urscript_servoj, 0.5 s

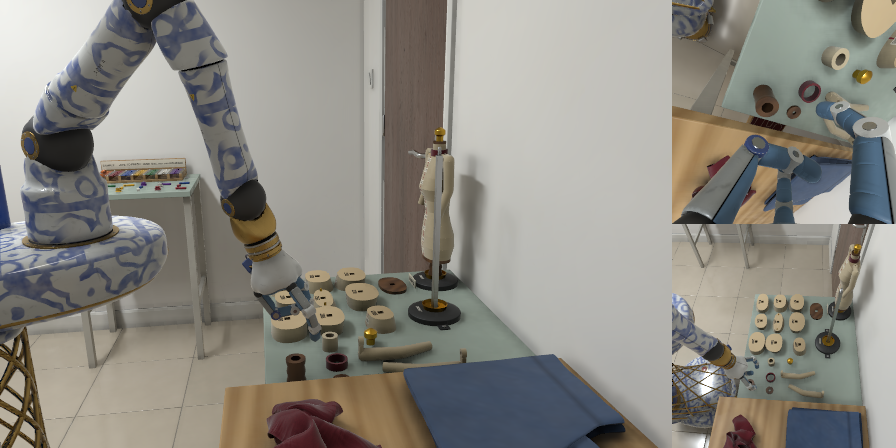R joints 60 44 18 129 23 -10 -49, 379 -263 105, 30 -12 -95, 87 -36 33, 68, tips 0 28 102, 43 24 147, -42 24 147. Torso joints 592. Base. Camera -12 -1065 533, 49 83 -26, 86 -51 -2
servoj([1.0500, 0.7660, 0.3128, 2.2584, 0.3935, -0.1698, -0.8638])
rq_move(133)
set_thumb([0.000, 0.028, 0.102])
set_index([0.043, 0.024, 0.147])
set_middle([-0.042, 0.024, 0.147])
set_torso([0.592])
set_base([0.000, 0.000, 0.0000])

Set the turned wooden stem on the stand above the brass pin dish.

servoj([1.0731, 0.8264, 0.3081, 2.2453, 0.3633, -0.2028, -0.8689])
set_middle([-0.043, 0.024, 0.147])
